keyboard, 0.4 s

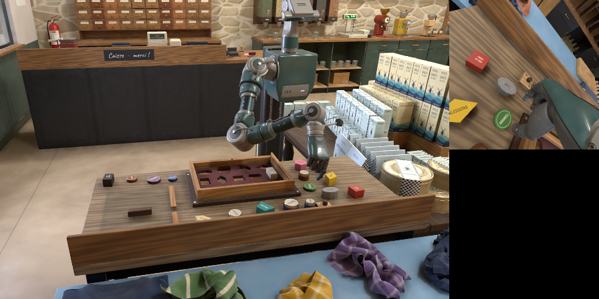R 344 611 1190, -15 98 14, 19 16 -97, 33, tips 15 13 125, 15 79 126, 6 44 74, -10 40 66, -21 39 60. Base. Camera 699, 0 40 92, 100 -1 0

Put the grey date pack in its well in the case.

> d47 f13 s32 i4 e1 l5 x1 thumb -1 -2 1 index 0 3 0
